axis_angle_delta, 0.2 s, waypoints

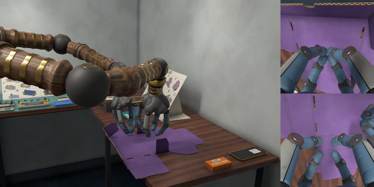R 770 -234 106, 1 17 -98, 77 63 12, 35, tips 0 -28 179, 27 0 179, 0 27 179, -27 0 179. L 722 -106 69, 4 -30 -95, -63 73 -26, 5, tips 0 12 179, 13 0 179, 0 -12 179, -14 0 180. Base. Camera 259 -1126 538, 44 86 -25, 89 -45 1

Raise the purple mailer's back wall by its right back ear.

right position: 2.1 -2.0 0.7; rotation: -0.09 0.99 0.13 7.6; gripper: 3.6; thumb: 0.0 0.1 0.0; index: 0.1 0.0 0.0; middle: 0.0 0.1 0.0; ring: -0.1 0.0 0.0
left position: 0.0 0.0 -0.1; rotation: 0.19 0.28 0.94 0.3; gripper: 0.3; thumb: 0.0 0.0 0.0; index: -0.2 0.0 0.0; middle: 0.0 0.1 0.0; ring: 0.2 0.0 -0.1
base: 0.0 0.0 0.0
